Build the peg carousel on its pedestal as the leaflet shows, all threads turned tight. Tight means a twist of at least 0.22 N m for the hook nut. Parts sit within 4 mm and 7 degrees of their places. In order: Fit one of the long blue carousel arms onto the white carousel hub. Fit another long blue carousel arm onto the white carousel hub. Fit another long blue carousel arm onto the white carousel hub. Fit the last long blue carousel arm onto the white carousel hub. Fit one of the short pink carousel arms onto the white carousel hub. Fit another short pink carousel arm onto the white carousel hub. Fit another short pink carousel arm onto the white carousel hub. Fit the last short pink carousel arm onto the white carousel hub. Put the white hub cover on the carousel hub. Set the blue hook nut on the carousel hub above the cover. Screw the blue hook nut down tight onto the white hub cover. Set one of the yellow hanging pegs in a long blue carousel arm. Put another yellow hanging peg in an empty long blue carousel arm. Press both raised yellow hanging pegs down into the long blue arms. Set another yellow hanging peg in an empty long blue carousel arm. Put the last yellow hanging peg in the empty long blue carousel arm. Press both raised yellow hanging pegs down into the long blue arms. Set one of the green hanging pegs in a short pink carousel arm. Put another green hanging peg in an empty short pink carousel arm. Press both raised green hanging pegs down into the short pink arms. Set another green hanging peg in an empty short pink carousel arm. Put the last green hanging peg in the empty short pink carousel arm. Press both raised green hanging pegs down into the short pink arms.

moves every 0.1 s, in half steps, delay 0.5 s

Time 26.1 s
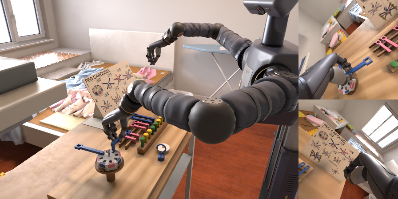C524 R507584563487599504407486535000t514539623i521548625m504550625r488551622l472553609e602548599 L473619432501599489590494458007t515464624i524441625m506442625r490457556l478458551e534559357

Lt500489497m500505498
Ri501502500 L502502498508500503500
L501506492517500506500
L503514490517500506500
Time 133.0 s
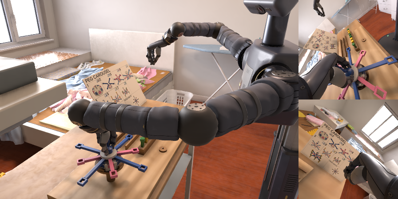C524 R507584563487599505407486535000t514539623i521548625m504550625r488551622l472553609e602547599 L467621417499600501446501416021t516471624i521434625m504434625r488439622l472437609e525566371

hold
hold
L500498502498482500500t499495499i500503500m500502499e505490479
L500494502500460500500t500499500i500499500m500501500
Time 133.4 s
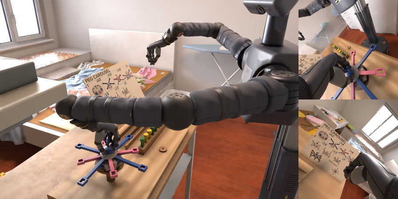C524 R507584563487599504407486535000t514539623i521548625m504550625r488551622l472553609e602547599 L467621417500600502425501434021t516471624i521435625m504434625r488439622l472437609e520567384

L500496500500432500500t500501500i500498500m500499500r500498500l500498500
L500498498500406500500t501502500i500497500m500498500r500497500l500497500
Re500500500 L502498500500394502500t501503500i500497500m500496500r500495500l500495500e561488392
L504498500500394502500
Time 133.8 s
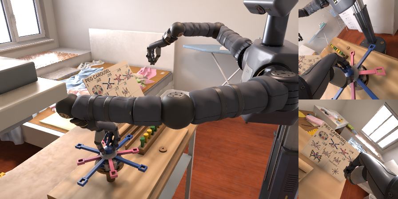C524 R507584563487599504407486535000t514539623i521548625m504550625r488551622l472553609e602547599 L467620417500600500431500428022t515471624i522434625m504434625r488439622l472437609e520566382

L504498501502404500500t500503500r500496500l500496500
L500498502502412500500r500493500l500494500e544472450
L498500500500420502500t499502500
L500500500500428502500i499499500r500497500
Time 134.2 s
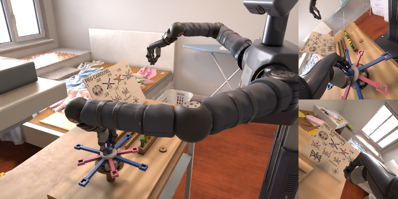C524 R507584563487599504407486535000t514539623i521548625m504550625r488551622l472553609e602547599 L467620418500600499494499400029t516474624i522431625m504430626r487435622l472433609e530565363

L502500502500432500500
L500500502500432500500e508468497
L500500502502432500500e500486502
L498498502502432500500
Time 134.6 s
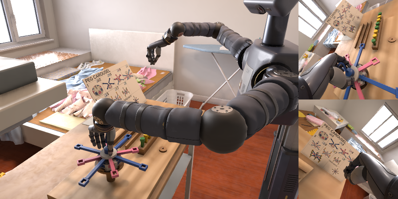C524 R507584563487599504407486535000t514539623i521548625m504550625r488551622l472553609e602547599 L467620418500600499555500417032t516477624i522430625m504429626r487428622l472427609e540559351

L498500500500430500500
L498498500500422500500
L498500500500412500500
L496500502500402500500
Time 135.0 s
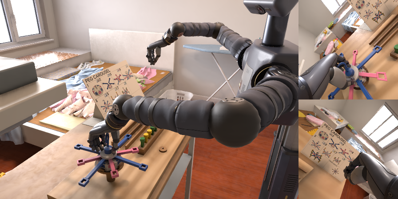C524 R507584563487599504407486535000t514539623i521548625m504550625r488551622l472553609e602547599 L467620418500600500586500449033t515477624i521429625m504429626r487428622l472427609e542555349

L496500502498396500500e445492573
L498500500498394500500
L498500500500392500500e450498585
L498502500500392498500
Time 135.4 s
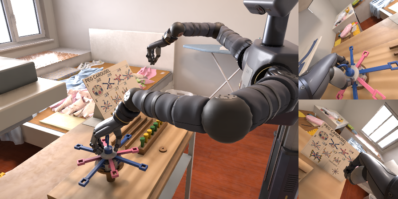C524 R507584563487599505407486535000t514539623i521548625m504550625r488551622l472553609e602547599 L467620418500600500599500514033t515477624i521429625m504429626r487428622l472427609e537554354

L500500500500392498500
L502502500500392498500e470498584
L500502498500394498500e475478590
L498498500500410500500e483486573
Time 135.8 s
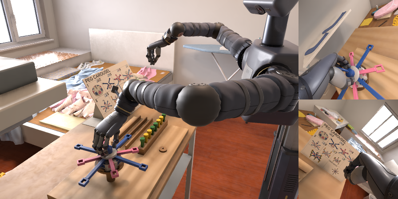C524 R507584563487599504407486535000t514539623i521548625m504550625r488551622l472553609e602547599 L466620418499600500566500575033t515477624i521429625m504429626r487428622l472427609e526554370

L500498500500434500500e490496550
L502500498500462498500
L502498498500486500500
hold
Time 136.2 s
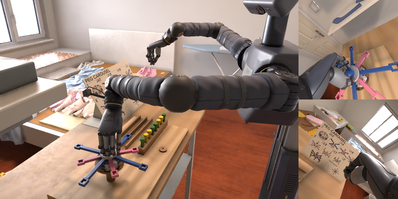C524 R507584563487599505407486535000t514539623i521548625m504550625r488551622l472553609e602547599 L466620418500600500482500598033t515477624i521429625m504429626r487428622l472427609e519553389

Ri500502500 L500500500
Lt500499500i500501500m500502499r500503500l501502500
L500502502t500495500i500504500m500506499r500506500l501505500
Lm500505500r500506500l500505500
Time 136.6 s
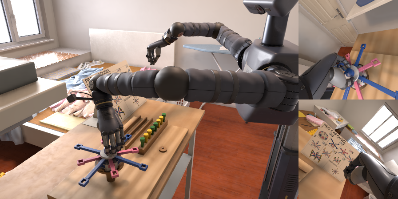C524 R507584563487599504407486535000t514539623i521548625m504550625r488551622l472553609e602547599 L466620418500600500458500591033t515477624i521429625m504429626r487428622l472427609e517553396

L500504500t500496500i500504500m500504500r500506499l500505500
L500504500t500499500i500502500m500499500r500506499l500505500
Lt500497499m500500499r500503500
Lt500492498i500503499m500502499
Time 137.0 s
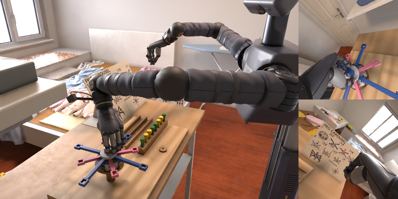C524 R507584563487599504407486535000t514539623i521548625m504550625r488551622l472553609e602547599 L466620418500600500459500591027t515474624i521431625m504433625r487432622l473430609e517553396

L500502502500516500500t500491498i500504499
L500502500500540500500t500493499e506482481
L500502500500568500500t500493499i500506499m500503500
L500502500500592500500t500492498
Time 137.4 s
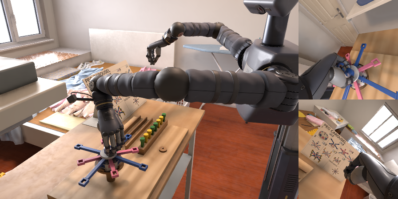C524 R507584563487599504407486535000t514539623i521548625m504550625r488551622l472553609e602547599 L466620418500600500459500591025t515473624i521433625m504433625r487438621l472435609e517553396

L500502500500604500500t500491497i500507498m500504499e524466434
L500502500500606500500
L500502500500606498500t500489497i500508498m500505499r500502500l500502500
Ri501503500 L500502500502608498500e542488416
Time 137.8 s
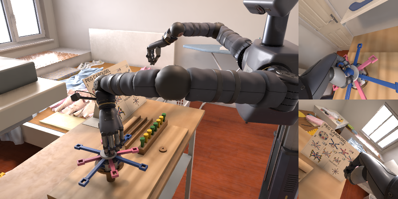C524 R507584563487599504407486535000t514539623i521548625m504550625r488551622l472553609e602547599 L466620418500600499487501599023t515471624i521432625m504433625r487438622l472436609e519550391

L502502502502608500500t500490498m501504499r500501500l500501500e549508407
L502502502502606500500
L502502500500602500500t501489498
L502502500500594500500t501488497m500504499
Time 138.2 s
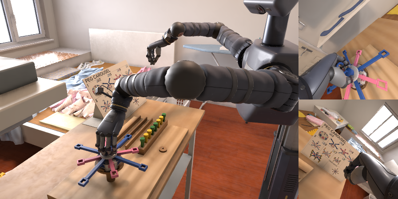C524 R507584563487599504407486535000t514539623i521548625m504550625r488551622l472553609e602547599 L466621418500600499562501578022t515471624i521433625m504434625r487438622l472436609e525545376

L502502500502586500500
Ri500502500 L500502500502576500500
L500502500500566500500
L500502498500562500500
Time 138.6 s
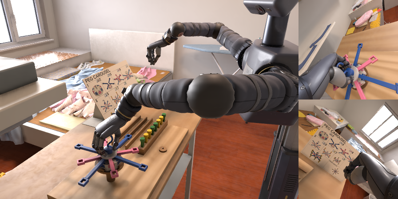C524 R507584563487599504407486535000t514539623i522548625m504550625r488551622l472553609e602547599 L467621418500600499600500509022t515471624i521434625m504435625r487440622l472438609e536548357

L500502500500564500500
L500502500500564500500e494544499
L500502498500564500500e492554501
L500502498500570500500
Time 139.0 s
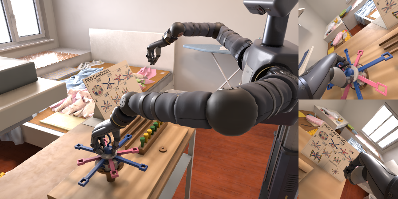C524 R507584563487599504407486535000t514539623i521548625m504550625r488551622l472553609e602547599 L467621418500600500585500447022t516471624i521433625m504435625r487439622l472437609e542551351

L500502500500578500500
L500502500500586500500
L500502500498596500500
L498502500498606500500e437512591
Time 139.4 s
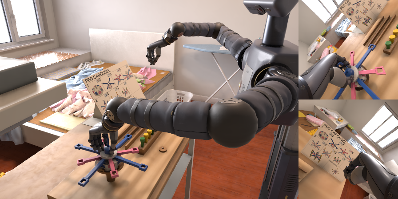C524 R507584563487599504407486535000t514539623i521548625m504550625r488551622l472553609e602547599 L467621418500600500556500417022t516471624i521434625m504435625r487439622l472437609e541559350

L498502500500608500500
L498502500498604500500
L500502500498584500500t498489497
L500502500498560498500
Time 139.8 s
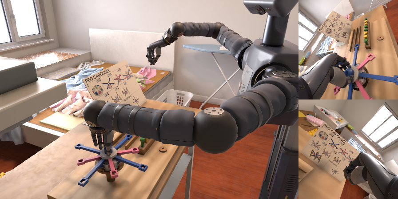C524 R507584563487599505407486535000t514539623i521548625m504550625r488551622l472553609e602547599 L467621418499600500485500401022t516471624i521434625m504435625r487439622l472437609e532565359

L500502500498532498500
L500500500496512500500
hold
hold
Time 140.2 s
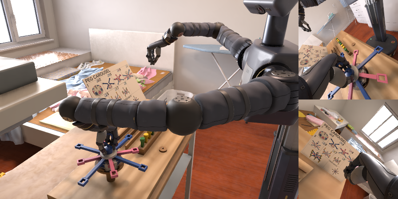C524 R507584563487599504407486535000t514539623i521548625m504550625r488551622l472553609e602547599 L467621418500600502429501429022t517471624i521434625m504435625r487439622l472437609e521567381

L500498500498482500500t499491498i499505499m501502499e503492479
L500496500498460500500t500497500i500502500m500501500
L500496500500430502500t500501500i500499500m500499500r500499500l500499500
L500496500500404502500t501502500i500498500m500498500r500497500l500497500e547492389
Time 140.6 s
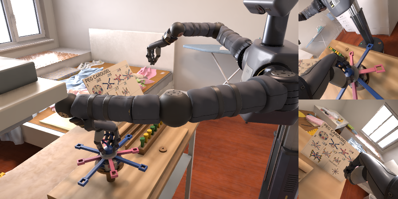C524 R507584563487599504407486535000t514539623i521548625m504550625r488551622l472553609e602547599 L467621418500600501420501441022t516472624i521434625m504435625r487439622l472437609e519567387

L504498498500394500500t501503500i500496500m500496500r500496500l500496500
L504498500502392500500t501503500i500496500m500496500r500496500l500496500
L502498502502398502500r500497500e560486420
L500498502500406502500t500502500i500499500m500497500r500492500l500493500e549470441
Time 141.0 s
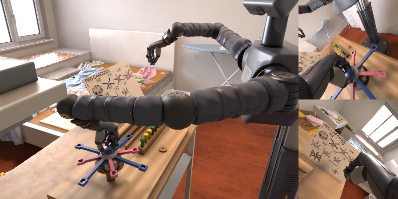C524 R507584563487599504407486535000t514539623i521548625m504550625r488551622l472553609e602547599 L466620418500600500441500419024t515473625i521433625m504435625r487439622l472437609e522566377

L498500502500414502500m500498500
L500500500500424502500e527468474
L500498500500432500500r500499500
L500498502502434500500
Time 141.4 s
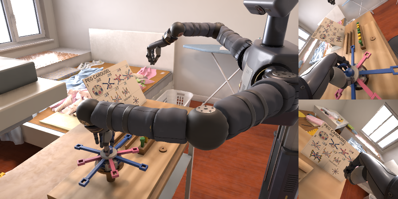C524 R507584563487599504407486535000t514539623i521548625m504550625r488551622l472553609e602547599 L467620418501600500516499401032t515476624i521429625m504431625r487435622l472433609e535563356

L500500502502434500500e504492498
L500500500500432500500
L498500500500430500500
L498498502500422500500
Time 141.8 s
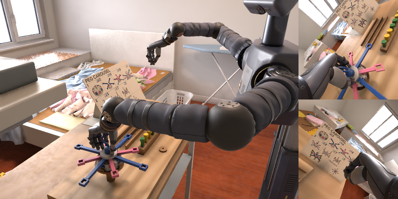C524 R507584563487599504407486535000t514539623i521548625m504550625r488551622l472553609e602547599 L467620418500600499572499431034t515477624i521429625m504429625r487428622l472427609e542556350

L498500502500414500500
L496500502500404500500
L496500500500396500500e446490571
L498500500498392500500
